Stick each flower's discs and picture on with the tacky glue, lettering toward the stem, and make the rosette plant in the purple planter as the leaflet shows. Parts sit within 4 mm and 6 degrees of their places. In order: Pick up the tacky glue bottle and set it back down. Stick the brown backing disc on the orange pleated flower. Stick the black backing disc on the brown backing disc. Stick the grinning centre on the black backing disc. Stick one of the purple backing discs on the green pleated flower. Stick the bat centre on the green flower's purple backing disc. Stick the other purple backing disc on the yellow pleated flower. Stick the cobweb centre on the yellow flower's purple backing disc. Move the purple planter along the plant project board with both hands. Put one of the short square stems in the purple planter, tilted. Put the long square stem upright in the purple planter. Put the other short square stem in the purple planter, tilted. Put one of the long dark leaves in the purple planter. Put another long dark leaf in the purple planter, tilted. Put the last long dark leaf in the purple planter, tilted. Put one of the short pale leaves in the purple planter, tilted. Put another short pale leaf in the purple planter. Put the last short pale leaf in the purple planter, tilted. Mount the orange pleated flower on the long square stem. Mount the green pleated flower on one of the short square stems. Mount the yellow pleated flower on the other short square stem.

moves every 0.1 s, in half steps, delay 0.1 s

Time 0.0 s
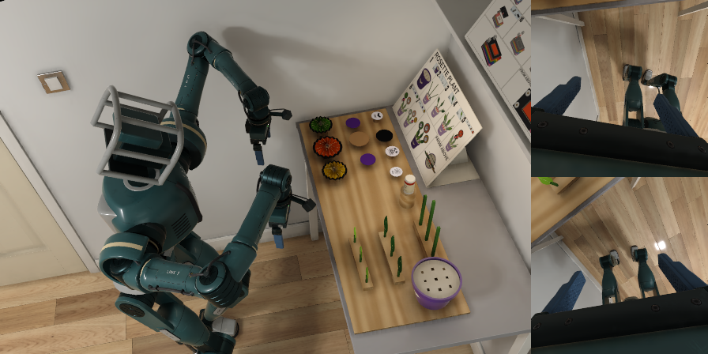C550 R479826474500600500483500401110e445783409 L466834558501600500484500401110e422776619

hold
R500496500 L500494500
R500482500e500482500 L500482500e500482500
R500464500e500464500 L500466500e500464500
R500450500e500452500 L500452500e500454500
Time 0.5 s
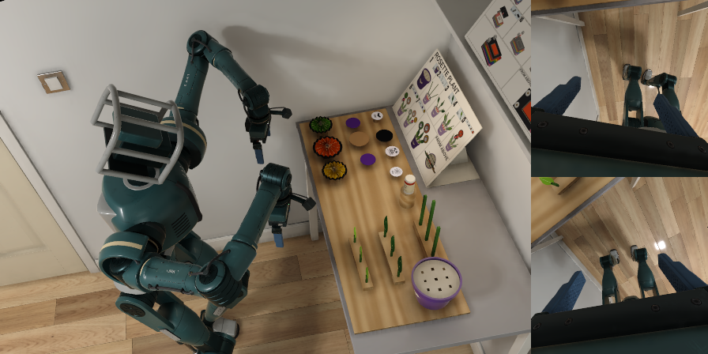C550 R479823474500600500483500401110e445781409 L466831558501600500484500401110e422775619

R500446500e499452503 L500446500e499452498
R500448500e499452503 L500448500e499454498
R500456500e500456500 L500454500e500456500
R500460500e500458500 L500458500e500458500
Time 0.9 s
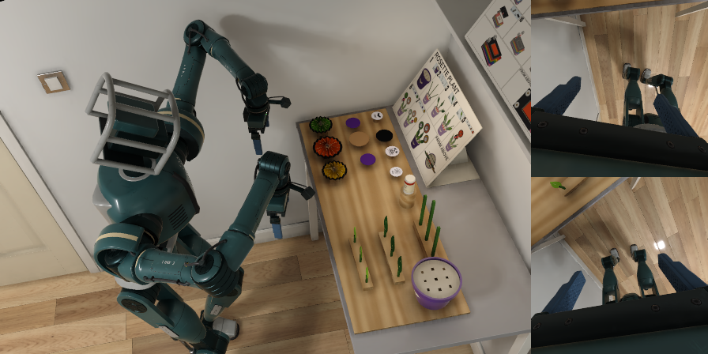C550 R479812474500600500483500401110e445771409 L466821558501600500484500401110e422765619

R500460500e500460500 L500460500e500458500
R500468500e502464499 L500470500e503462501
Re501478497 L500486500e504476503
hold
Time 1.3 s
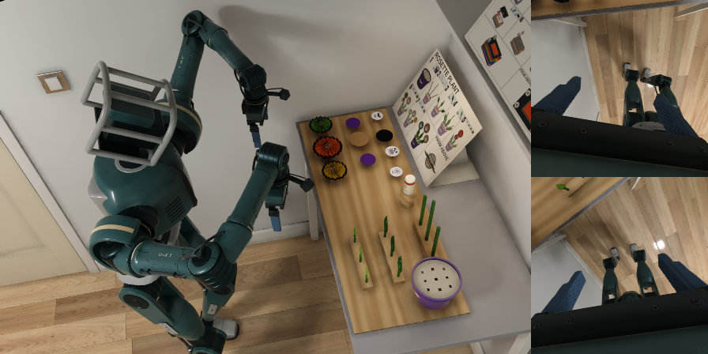C550 R479805474500600500483500401110e445763409 L466813558501600500484501401110e422757619

hold
hold
hold
hold
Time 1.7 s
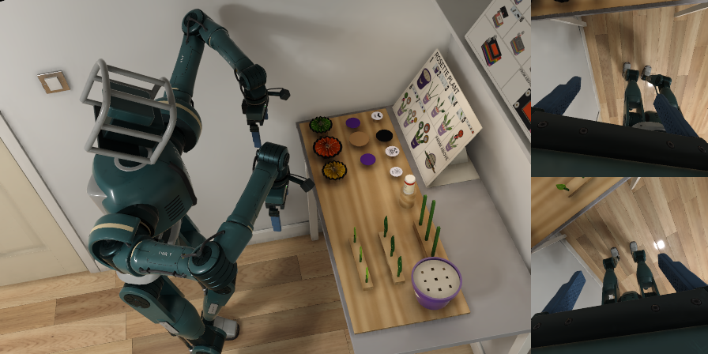C550 R479805474500600500483500401110e445762409 L466814558500600500484500401110e422756619

B506500503
B516500509
B528499516
B539499522
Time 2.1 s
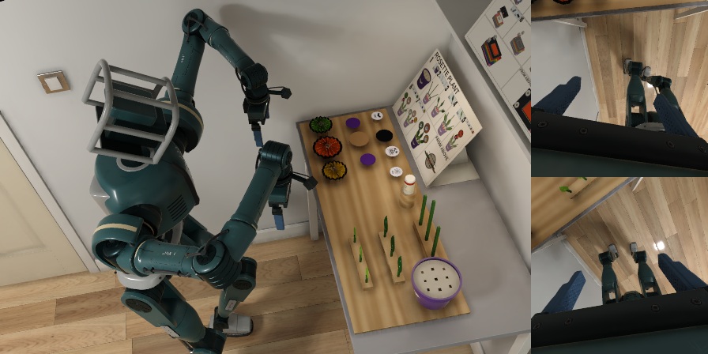C550 R483805475501600500485500401110e449762409 L468813559501600500485501401110e424756619

B548499527
B556500531
B562500535
B568500538
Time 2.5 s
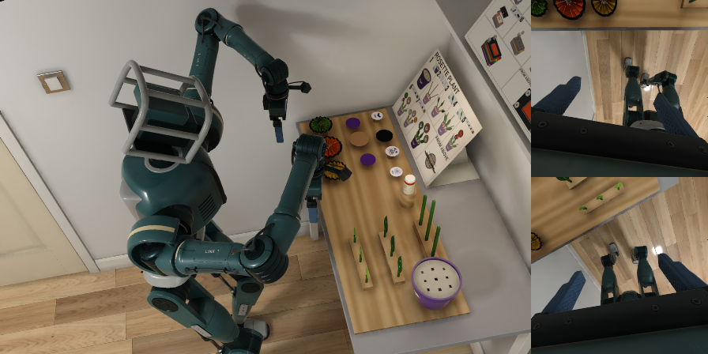C550 R505805480500600500493500400110e473762411 L484813562501600500493500400110e433756619

B569499539
B570500539
B567500538
B563500536
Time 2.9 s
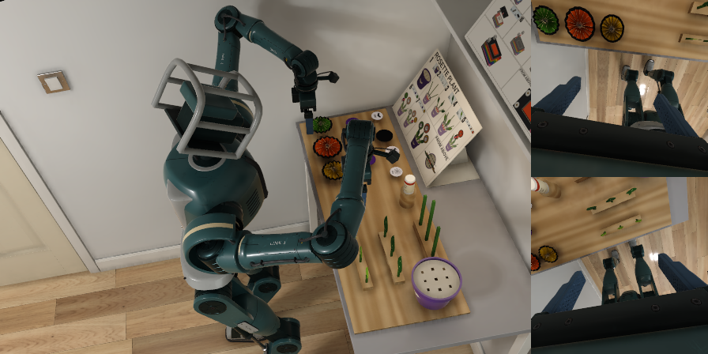C550 R536805490500600500504500400110e511762418 L505813569500600501505501400110e448756620

B557499533
B549499528
B541499523
B530500517
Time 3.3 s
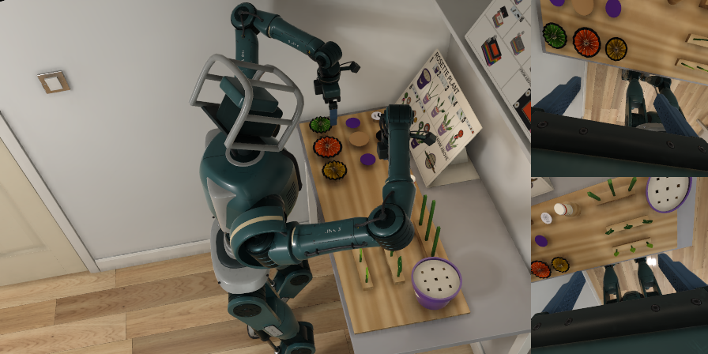C550 R558806501500600500513500401110e542762427 L521814577500600500514500401110e460756622

B519500511
hold
hold
hold
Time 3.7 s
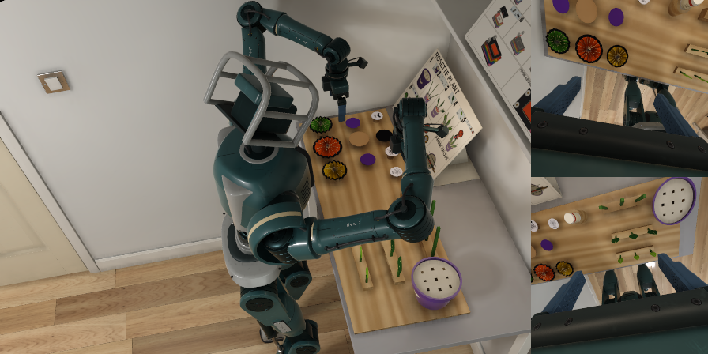C550 R565805504500600500516500401110e554762431 L525814579500600500516500401110e464756623

hold
hold
hold
hold
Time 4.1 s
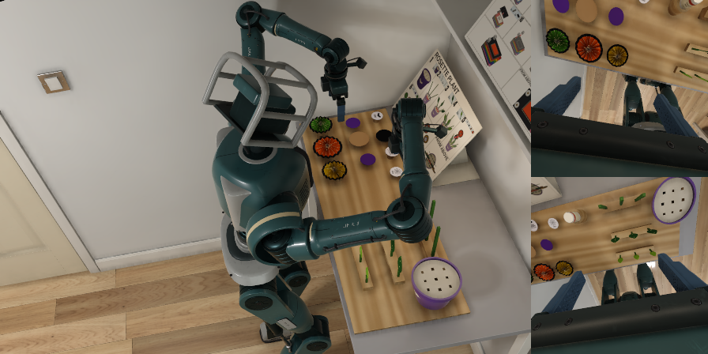C550 R564805504500600500516500401110e553762431 L525813579500600501516500401110e464756623

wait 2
R496500505504502503500
R489502510507506505500
R484502517512508510500e500500496
R479500524515512515500e499500494
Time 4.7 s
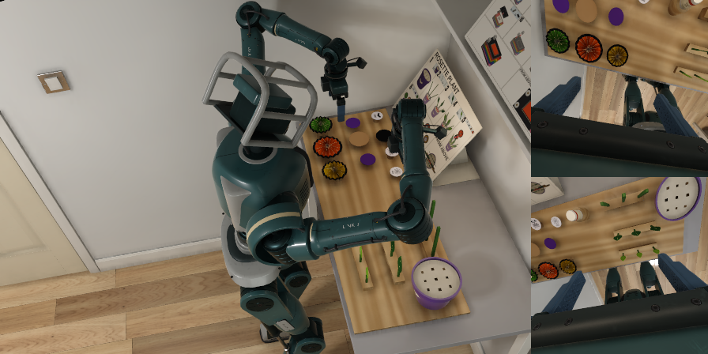C550 R563806506498600503513503401110e553763431 L525813579500600501516500401110e464756623

R471496531519518519500e498500492
R465494536524522524500e500506487
R459488544526526529500e499504485
R456480550530532536500e501508484
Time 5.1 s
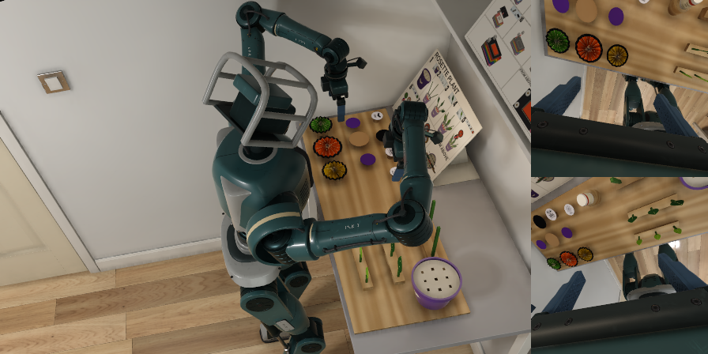C550 R557805512485597519499519402110e553763429 L525813579500600500516500401110e464756623

R454470555531538542500e500508482
R455458557532542549500e499508480
R459446560534546557500e499510476
R466432560533550564500e499510476
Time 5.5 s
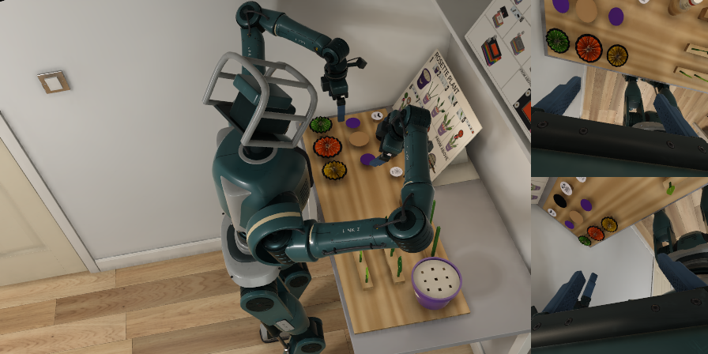C550 R548798524466582546463534413110e553764426 L525814579500600500516500401110e464756623

R478418557531554572500e498510474
R494408553529558582500e498512474
R513402547528560589500e497514472
R536398540526562597500e497514472
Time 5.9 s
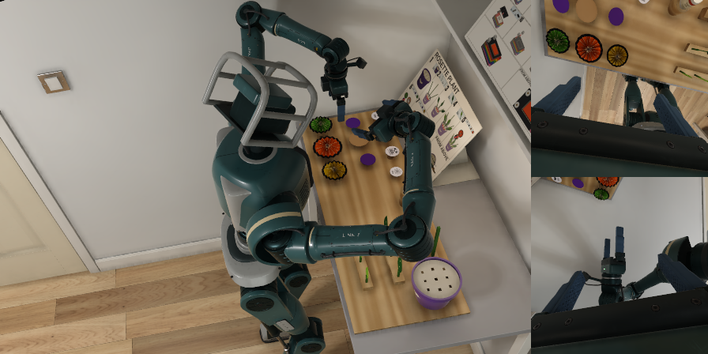C550 R544781536456546577419518443110e553766422 L525813579500600501516500401110e464755623

R559400528525562604500e496516471
R582408514523562610500e496518471
R606426499521562615500e493516470
R623444486521562622500
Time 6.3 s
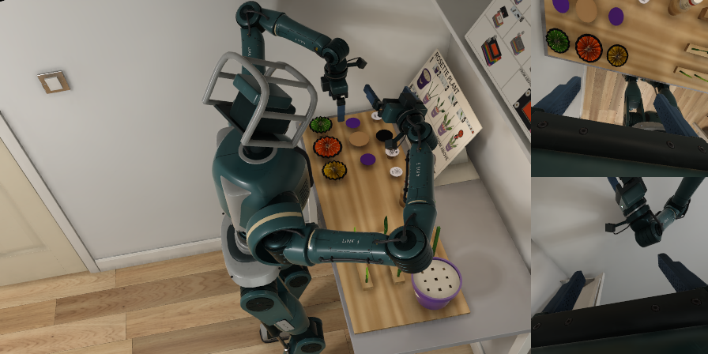C550 R557761541478505597412456482110e552768416 L525814579500600500516500401110e464756623

R631474470521560622500
R639502455520560625500
R634534442521558627500
R618560437520556625500e493512479
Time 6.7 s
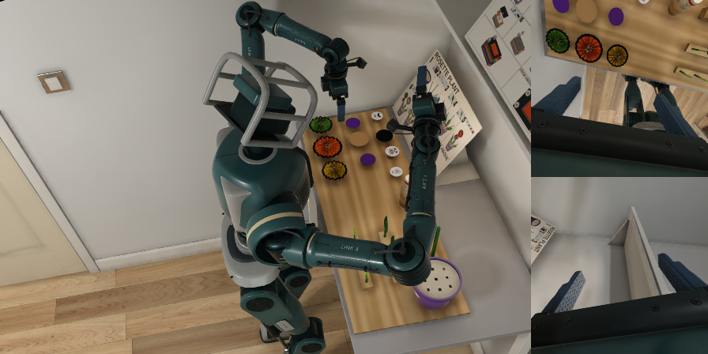C550 R585757533525491596476403497110e550771410 L525813579500600501516500401110e464756623

R595582440516552618500e495512482
R575594441511546609500e497508490
R565606430508548602500
R560618408502554596500
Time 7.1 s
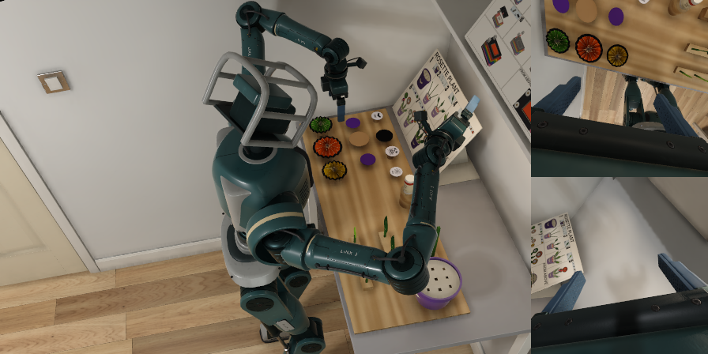C550 R604774520556517581552417481110e549773406 L525813579500600501516500401110e464756623

R548628385494558589500
R529628368489558582500e485518467
R503620368486556577500
R482610374484552574500
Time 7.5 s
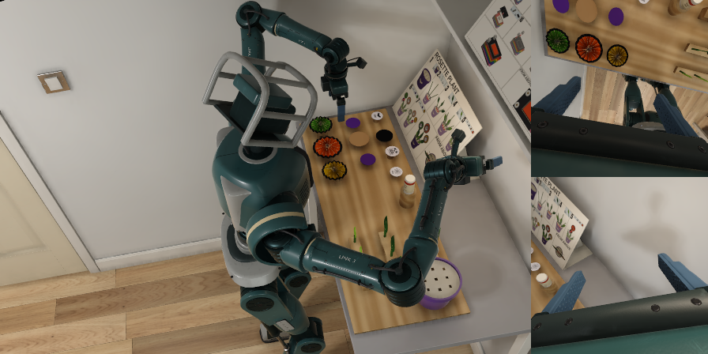C550 R612800496561557554579459454110e546776400 L525813579500600500516500401110e464755623

R465596385483546567500
R451584392483540563500
R442570402485536557500
R437556413485532553500
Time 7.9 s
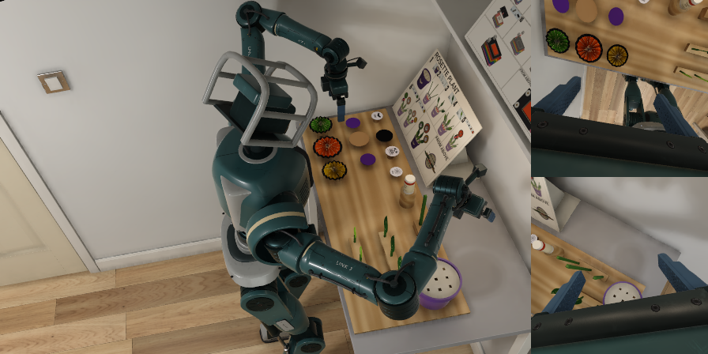C550 R604819473540587530573490432110e542778394 L525814579500600500516500401110e464755623

R437544427485526549500
R438532437487522545500
R445524445488518538500e492514488
R452516455490514532500
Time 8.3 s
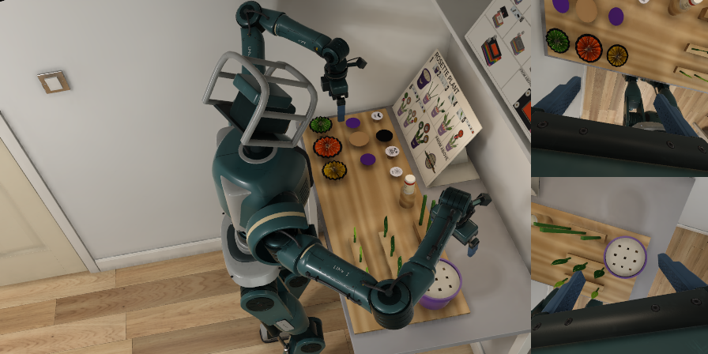C550 R590828458512598517559506420110e539780390 L525813579500600500516500401110e464755623

R459512465491512527500
R468506474494508519500
R476504481496506513500
R486502489496502509500
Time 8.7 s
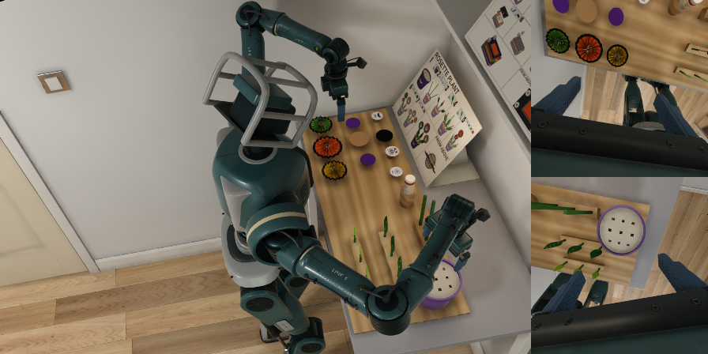C550 R582830451497599511551511415110e537782388 L525813579500600501516500401110e464756623

R495502496
hold
hold
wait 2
L501500497497498499500
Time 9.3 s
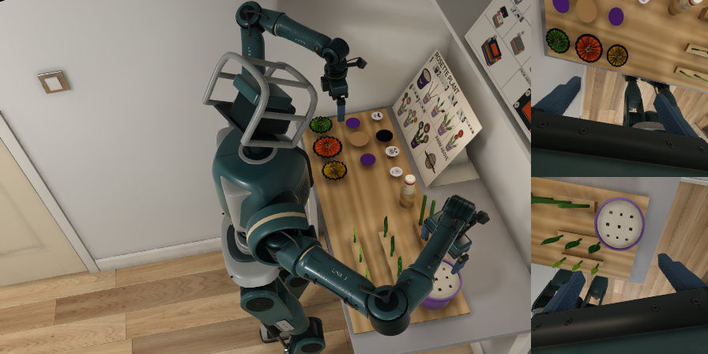C550 R581830450494599510551511415110e537782388 L525813579500600501516500401110e464756623

L501502493493492499500
L503502487487486497500
L506500481482480496500e488506504
L507500474478474496500e486506503
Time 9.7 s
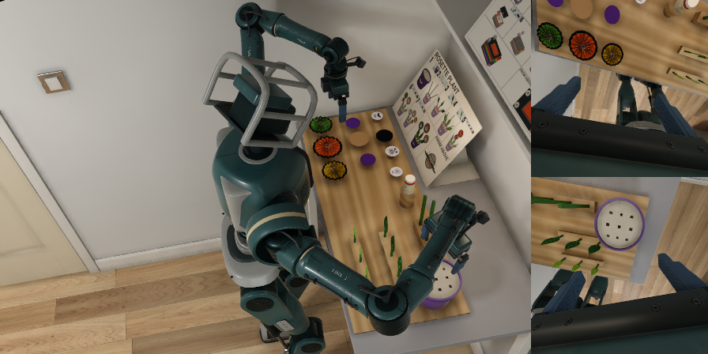C550 R581830450494599510551511415110e537782388 L525814577502600494523494403110e463757624

L508498469471468497500e485514506
L512494462465462498500e482524509
R500498500 L516488458458456497500e480526508
L521482453453452500500e479530511
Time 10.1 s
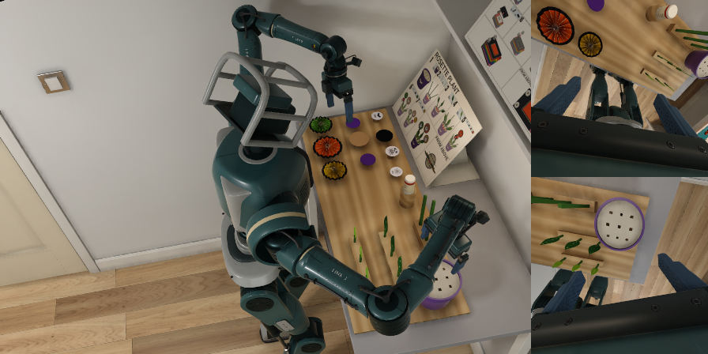C550 R581830450494599510551511415110e537782388 L528813570508596474545473415110e460760625

L526474450447448503500e480534513
L532464449440442506500e481538512
L535454450432440513500e481542512
L540444452424438519500e485550515
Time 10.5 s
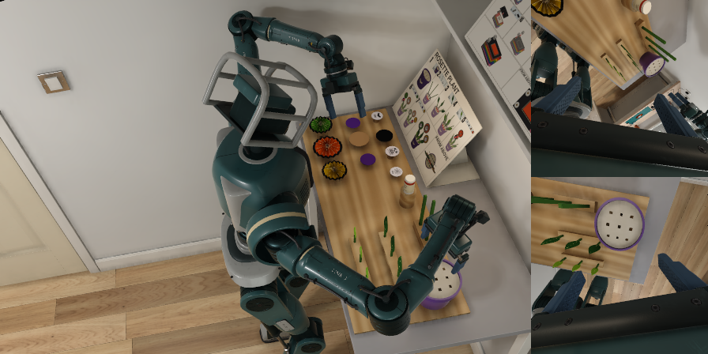C550 R581830450494599510551512415110e537782388 L533807560522580444573448455110e456766627

L547434460420438524500e487550514
L551426469414440529500e493556513
L553418481407442537500
L557416493400446545500
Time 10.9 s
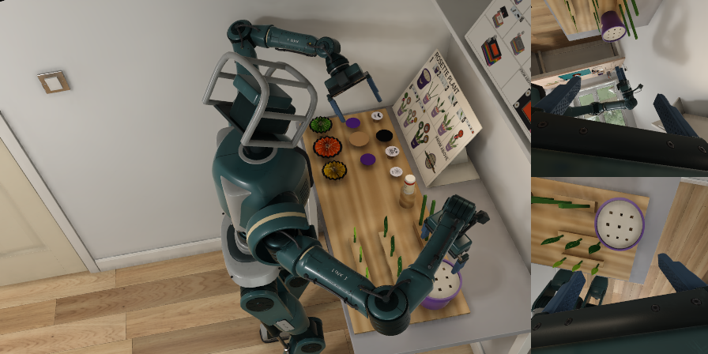C550 R581830450494599510551512415110e537782388 L543793552542544420588457522110e454776630

L562416506393452551500e512560510
L565424516390458557500e521564510
L567434526385464562500e528562506
Re498500501 L570450531384472567500e535554502
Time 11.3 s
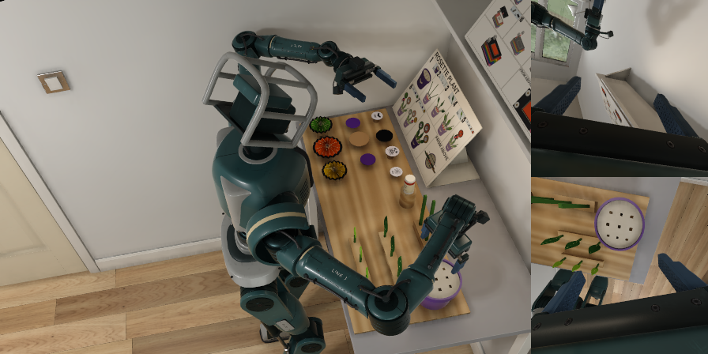C550 R581830450494599510551511415110e537782388 L556776554561500421576526559110e456788632

L572468535382478572500
L575488531383482574500
L574512525385486578500
L573532514387490581500e563532492
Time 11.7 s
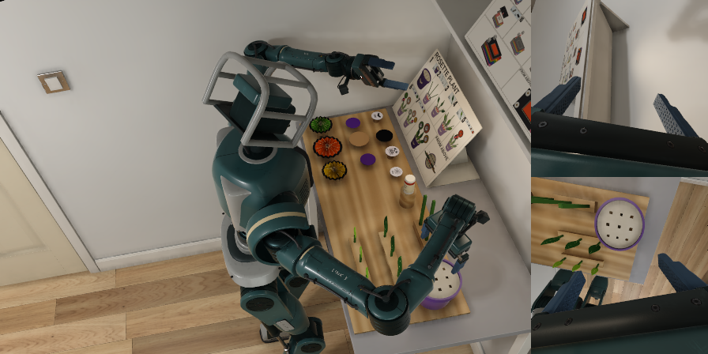C550 R581830450494599510551511415110e537782388 L571771561579479443536592515110e464798632

L569552503391492581500e565522491
L563566492396490581500e567514490
L557580479399488584500e573514485
L550586470406486585500e576508481
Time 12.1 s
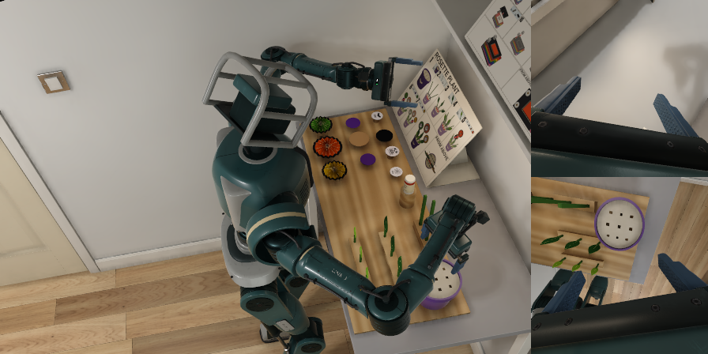C550 R581830450494599510551511415110e537782388 L585783561592493462482580442110e477804630

L537590463414484583500e570500482
L525592458422480581500e571492477
L512590453432476578500e567484477
L498590452440472576500e565480473
